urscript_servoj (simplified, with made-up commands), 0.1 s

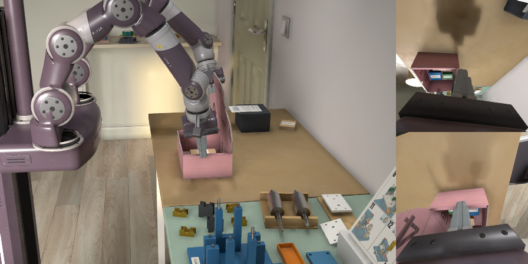R joints -4 16 31 99 30 29 -114, 451 -109 87, 13 25 -96, -99 -2 -14, 0. L joints 10 25 22 85 39 47 -128, 526 166 142, 19 -44 -88, 98 2 20, 0. Torso joints 606. Base. Camera 302 -1457 646, 9 93 -34, 100 -10 1
right: servoj([-0.0645, 0.2836, 0.5370, 1.7231, 0.5151, 0.5100, -1.9850])
right: rq_move(255)
left: servoj([0.1699, 0.4423, 0.3856, 1.4833, 0.6760, 0.8272, -2.2380])
left: rq_move(255)
set_torso([0.606])
set_base([0.000, 0.000, 0.0000])

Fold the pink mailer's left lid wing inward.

right: servoj([-0.0717, 0.3117, 0.5508, 1.7134, 0.5143, 0.4834, -1.9833])
right: rq_move(254)
left: servoj([0.1307, 0.3752, 0.4134, 1.5638, 0.6838, 0.8013, -2.2172])
set_torso([0.605])
set_base([0.000, 0.000, 0.0004])
